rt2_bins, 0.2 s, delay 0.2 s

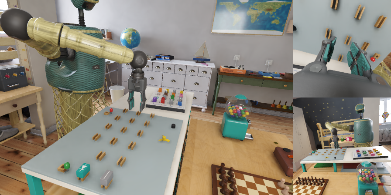R 767 -158 101, 0 0 -100, -91 -41 0, 44. Base. Camera 1306 -755 441, -59 73 -34, 77 64 5

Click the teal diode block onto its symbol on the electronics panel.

0 140 91 128 128 128 127 155 128 128 128
